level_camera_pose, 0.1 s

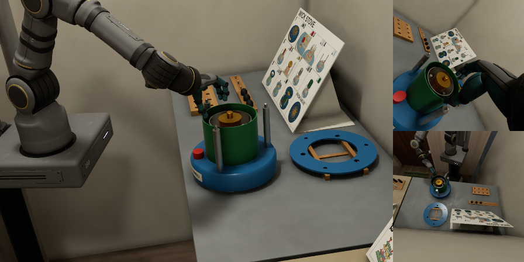R -12 510 1103, 21 95 21, 67 -30 68, 56, tips 12 5 105, 20 74 105, 5 73 105. Base. Camera 734, -5 46 89, 99 10 0
R497628526521595521567470568056t500500500i500500500m500500500 B500500500

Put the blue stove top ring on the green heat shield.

R498628525518596520565473571056t500501500i500499500
